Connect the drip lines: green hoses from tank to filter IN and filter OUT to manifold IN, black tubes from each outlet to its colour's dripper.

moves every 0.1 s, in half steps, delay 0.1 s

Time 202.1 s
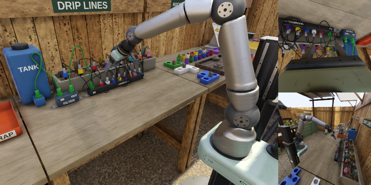C529 R468582462446579530452500412067e572506403

R542512480496502493530
R519506493
hold
hold
hold
hold
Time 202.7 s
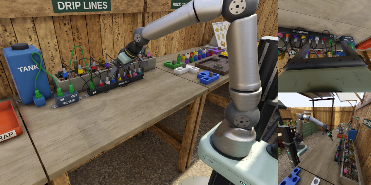C529 R476584459450582528451500413110e578503399

hold
hold
hold
R498498501
hold
R500500500
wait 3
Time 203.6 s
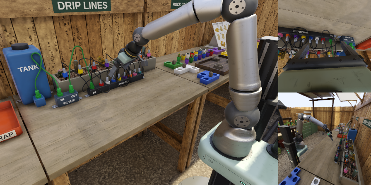C529 R476584459450582528451500413110e578503399

hold
hold
hold
hold
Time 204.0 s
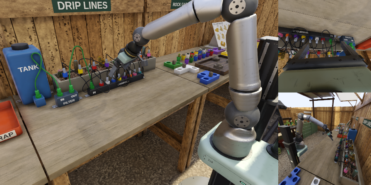C529 R476584459450582528451500413110e578503399

done
